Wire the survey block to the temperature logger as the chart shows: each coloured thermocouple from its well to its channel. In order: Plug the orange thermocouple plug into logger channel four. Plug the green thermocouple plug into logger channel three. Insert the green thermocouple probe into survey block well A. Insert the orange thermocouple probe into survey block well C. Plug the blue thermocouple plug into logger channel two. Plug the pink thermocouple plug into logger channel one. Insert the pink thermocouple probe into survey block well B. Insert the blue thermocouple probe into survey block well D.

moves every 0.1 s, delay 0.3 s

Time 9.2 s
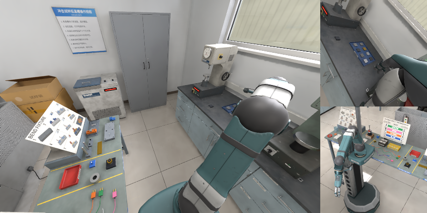C538 R644606378500600500575500566096t515488623i521606624m504606625e559545297 E480538

E600520
E627525
E646529
E657531
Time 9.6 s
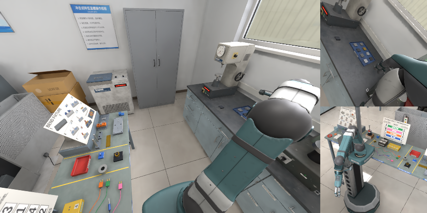C540 R669605349500600500586500551096t515488623i521606624m504606625e571545285 E490540

E659532
E651530
E634527
E610522
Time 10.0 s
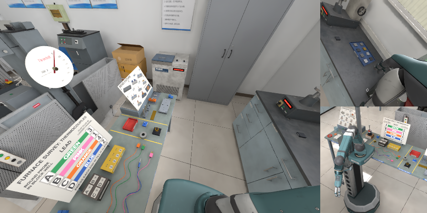C547 R708603228500600500600500491096t515488623i521606624m504606625e591542234 E526547

E579516
E546509
hold
hold
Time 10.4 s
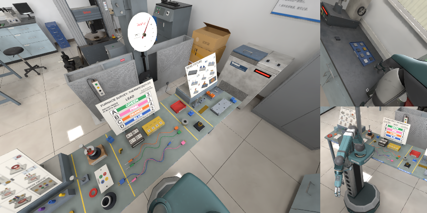C554 R674601118500600500579500439096t515488623i521606624m504606625e579540186 E559554

hold
hold
hold
hold
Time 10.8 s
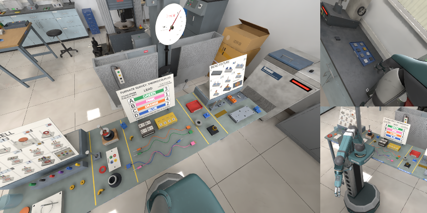C555 R660600099500600500572500431096t515488623i521606624m504606625e573539178 E565555

hold
Ri499500500m500492500
Ri497500500m500470494
Ri495500500m501447474
Ri495500500m502450454
Rm501471458
hold
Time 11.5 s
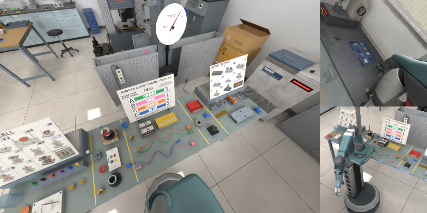C555 R660600099500600500572500431086t515488623i518605624m505572617e573539178 E565555

Rm501499492
hold
Rm500500499
hold
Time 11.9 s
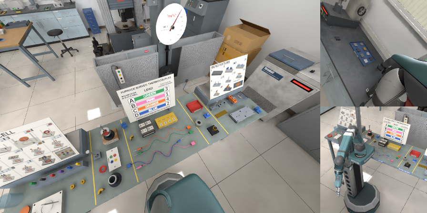C555 R660600099500600500572500431072t515488623i515605624m506544575e573539178 E565555

hold
R500503510500498500500t500510502i500484502
R500507522499496500500t500512502i500483502
R500510534498493501500t500513501i500486501
R500513542498491501500t500510500i500490500
R501516550498490501500t500509500i500490500
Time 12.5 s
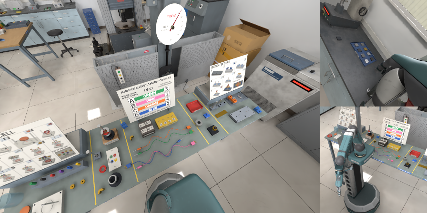C555 R660602104500600499574499433057t515496625i515592626m506544575e572538181 E565555

R501518557498488501500t500509500i500490500
R501519560498487501500t500509500i500496500
R501520561498486501500t500509500i500495500
R502520562498485501500t500508500i500496500
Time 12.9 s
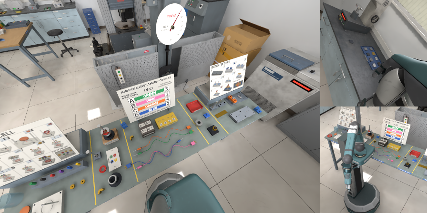C555 R660609124499600495584498445039t515508625i515580626m506544575e565534190 E565555

R502520562498485501500t500499499i500495499
R502520563498484501500t500505499i500490498m500500498
R502520564498484501500t500502499i500497499m501500500
R502519563498483500500t500509499i500494499m500500499
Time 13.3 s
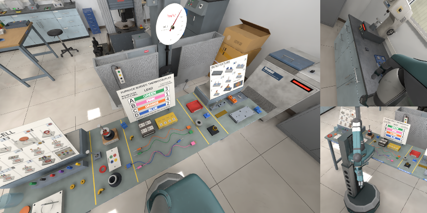C555 R660617149500600491593497465028t515517625i515575626m506544574e559532198 E565555

R501520563498483500500t500501500i500504501m500500501
R501520564498483500500
R502520564498482500500i500505501
R502520565498482500500
